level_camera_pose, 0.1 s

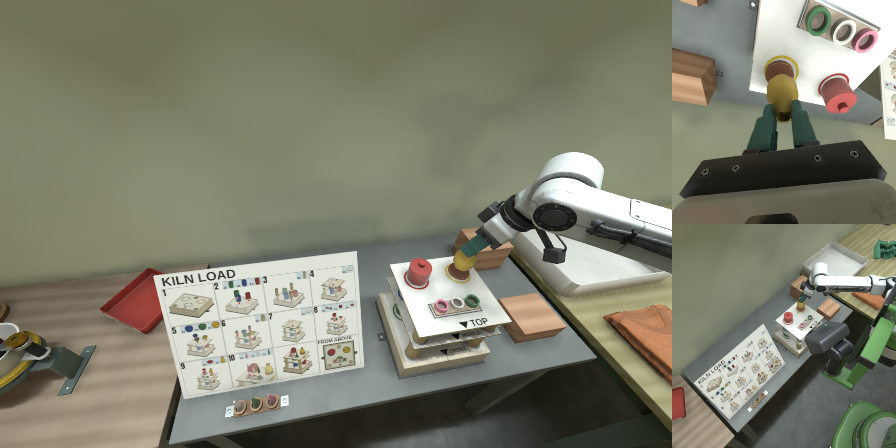R 313 421 392, -21 94 27, -79 0 -61, 23. Base. Camera 1486, 0 67 75, 100 0 0
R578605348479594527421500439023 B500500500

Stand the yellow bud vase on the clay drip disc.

R578608348479594527421500439017
